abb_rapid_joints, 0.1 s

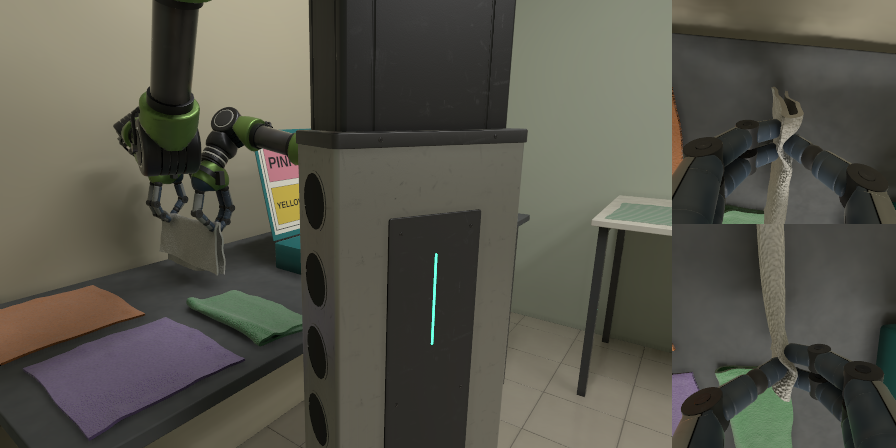R joints -36 24 77 39 -94 104, 484 153 147, 1 -1 -100, 46 -89 1, 0, tips 0 -6 141, 12 9 144, -12 9 144. L joints 8 26 74 36 -86 111, 653 241 145, -1 2 -100, 46 -89 -2, 0, tips 0 7 142, 12 -10 144, -12 -10 145. Torso joints 704. Base. Camera -583 299 399, 89 -38 -23, -40 -92 0
T_ROB_R: MoveAbsJ [-35.9,24.5,77.1,38.7,-93.5,103.7], vmax, fine, tool0;
T_ROB_R: g_MoveTo 0.0;
T_ROB_R: Set_thumb [0.0,-6.1,141.2];
T_ROB_R: Set_index [11.5,8.7,144.3];
T_ROB_R: Set_middle [-11.5,8.5,144.1];
T_ROB_L: MoveAbsJ [8.2,26.5,73.9,36.3,-86.1,111.4], vmax, fine, tool0;
T_ROB_L: g_MoveTo 0.3;
T_ROB_L: Set_thumb [0.0,7.3,141.6];
T_ROB_L: Set_index [11.5,-9.7,144.3];
T_ROB_L: Set_middle [-11.5,-10.4,144.8];
Set_torso [704.0];
Set_base [0.0,0.0,0.0];

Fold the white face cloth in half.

T_ROB_R: MoveAbsJ [-35.5,24.7,77.9,38.8,-94.7,104.1], vmax, fine, tool0;
T_ROB_R: Set_thumb [0.0,13.6,129.7];
T_ROB_R: Set_index [11.5,-9.4,135.5];
T_ROB_R: Set_middle [-11.5,-9.5,135.3];
T_ROB_L: MoveAbsJ [7.9,26.8,74.4,36.3,-86.6,112.2], vmax, fine, tool0;
T_ROB_L: g_MoveTo 0.0;
T_ROB_L: Set_thumb [0.0,-13.5,128.7];
T_ROB_L: Set_index [11.5,8.2,135.6];
T_ROB_L: Set_middle [-11.5,9.5,134.8];
Set_base [0.0,-0.2,0.0];
